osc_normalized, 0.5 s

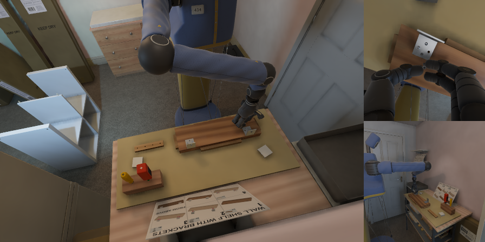R 664 74 84, 0 1 -100, 31 -95 -1, 1, tips 0 -14 158, 15 11 161, -15 10 160. Camera 1126 -333 914, -57 7 -82, 23 97 -7

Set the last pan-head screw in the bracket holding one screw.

[0.030, -0.004, -0.007, 0.000, 0.000, -0.001, 0.99, 0.000, 0.000, 0.000, 0.000, 0.000, 0.000, 0.000, 0.000, 0.000]
